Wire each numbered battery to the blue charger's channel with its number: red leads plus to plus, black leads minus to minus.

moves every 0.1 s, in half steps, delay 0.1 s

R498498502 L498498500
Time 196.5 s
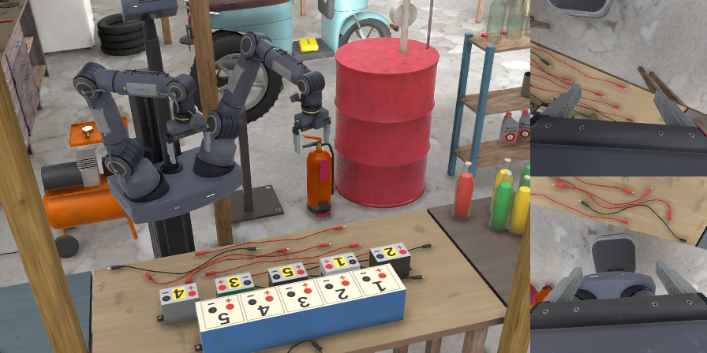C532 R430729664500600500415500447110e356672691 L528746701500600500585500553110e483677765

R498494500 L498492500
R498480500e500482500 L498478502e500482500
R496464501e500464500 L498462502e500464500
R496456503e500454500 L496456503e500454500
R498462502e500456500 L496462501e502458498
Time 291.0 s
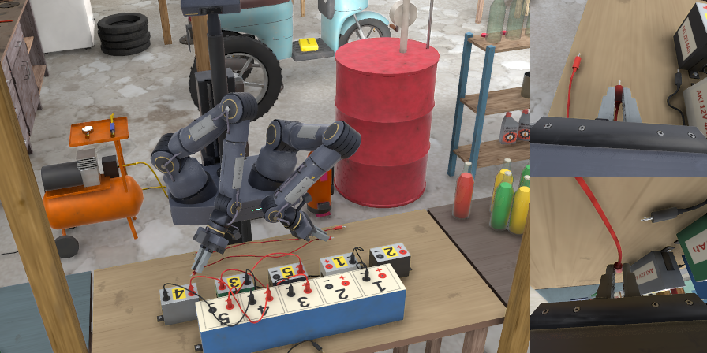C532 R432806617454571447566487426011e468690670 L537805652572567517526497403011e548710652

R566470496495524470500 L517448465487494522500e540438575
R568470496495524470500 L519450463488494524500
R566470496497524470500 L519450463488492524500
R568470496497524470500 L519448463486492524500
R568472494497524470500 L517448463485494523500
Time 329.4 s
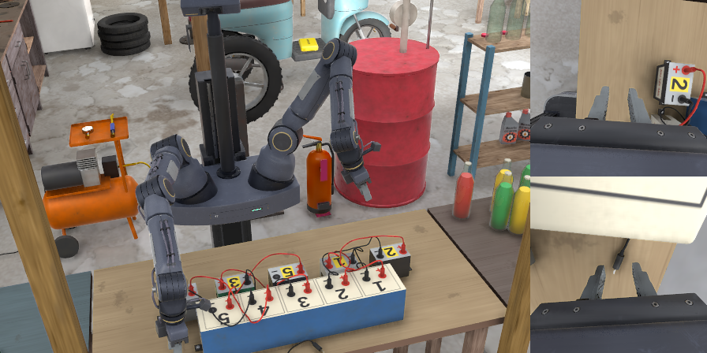C532 R423811536491599495541500409040e410729612 L569770657534594508523500403028e552672719

R498536502500500500460
R500530500
R500516500
hold
R498500502
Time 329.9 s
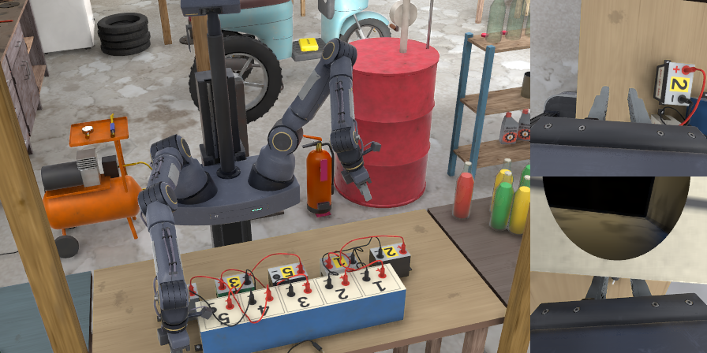C532 R423818536491599496541500409023e411734611 L569770657533594508523500403028e552672719

hold
hold
hold
R498470502
R498440502
R500410502495500497500
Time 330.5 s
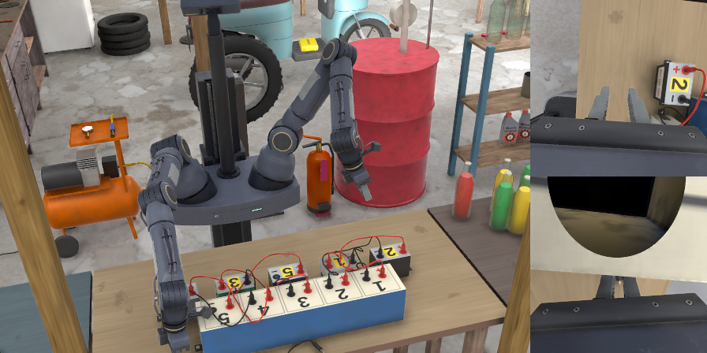C532 R423816536491599496541500409011e411733611 L569770657534594508523500403028e552672719

R502394502491500495500
R510382498482500491500
R524386498476500486500
R544392499471500484500
R565400500471500484500
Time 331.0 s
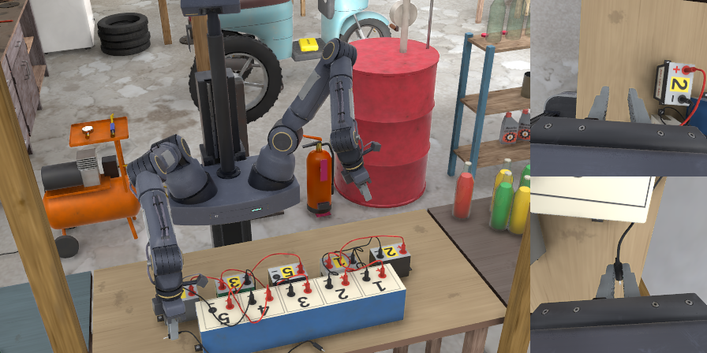C532 R426790535497599484541486410011e405710617 L569770657534594508523500403028e552672719

R577412502471500484500
R585416503471500482500
R587420503471500484500
R587422503471498484500
R591418502469498485500
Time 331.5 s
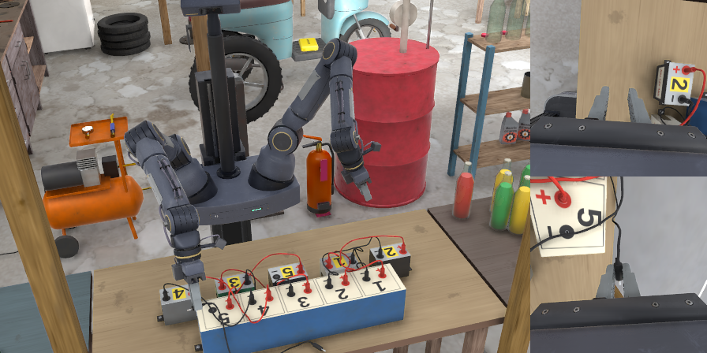C532 R446766535511590458536457417011e406692628 L569770657534594508523500403028e552672719

R590418504469500485500
R588420505471500484500
R585420503471500484500
R587416503471500482500
R586418505471500484500
